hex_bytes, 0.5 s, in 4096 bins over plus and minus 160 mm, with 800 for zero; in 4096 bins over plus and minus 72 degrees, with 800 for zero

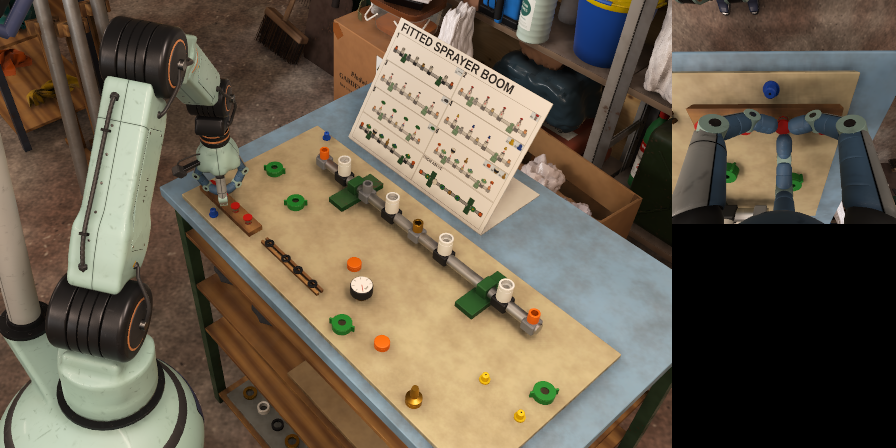R -237 1067 1144, 0 100 0, -17 0 99, 14, tips 0 -16 132, 12 7 132, -12 7 132. Base. Camera 1104, 0 71 70, 100 0 0

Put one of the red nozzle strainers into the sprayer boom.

802800755800800800FF6800800800800800800800800800800800800
